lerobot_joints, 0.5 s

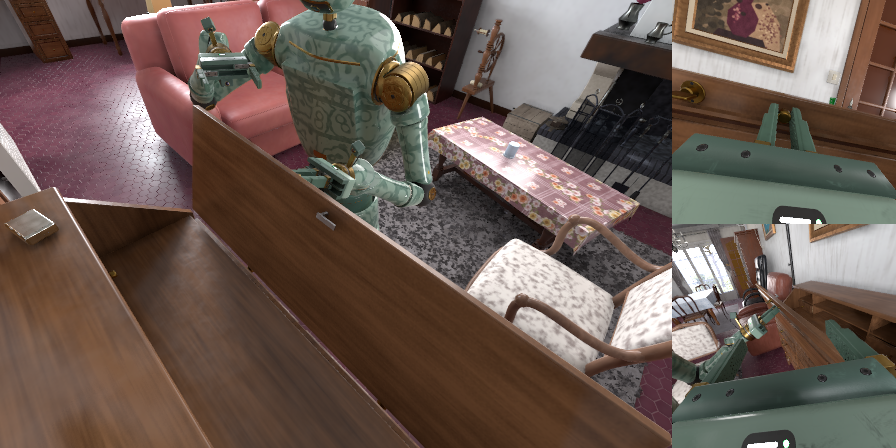R joints 56 39 -23 146 -133 65 -3, 464 -45 1106, 44 89 -10, 90 -43 5, 110. L joints 8 24 -5 137 -32 -21 -118, 559 250 1030, 90 -11 41, -12 -99 1, 18. Torso joints 218. Camera 923 606 1406, -58 -41 -70, -62 78 6
{"right_j1.pos": 55.6, "right_j2.pos": 38.9, "right_j3.pos": -23.0, "right_j4.pos": 146.1, "right_j5.pos": -132.6, "right_j6.pos": 64.6, "right_j7.pos": -3.0, "right_grip.pos": 100, "left_j1.pos": 8.0, "left_j2.pos": 24.0, "left_j3.pos": -4.9, "left_j4.pos": 137.2, "left_j5.pos": -32.1, "left_j6.pos": -20.8, "left_j7.pos": -117.8, "left_grip.pos": 16, "t1.pos": 218.4}

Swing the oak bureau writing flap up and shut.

{"right_j1.pos": 55.4, "right_j2.pos": 39.1, "right_j3.pos": -22.6, "right_j4.pos": 146.1, "right_j5.pos": -132.1, "right_j6.pos": 64.4, "right_j7.pos": -3.2, "right_grip.pos": 100, "left_j1.pos": 36.9, "left_j2.pos": 30.4, "left_j3.pos": -18.9, "left_j4.pos": 118.5, "left_j5.pos": -13.8, "left_j6.pos": -34.1, "left_j7.pos": -118.8, "left_grip.pos": 0, "t1.pos": 217.9}
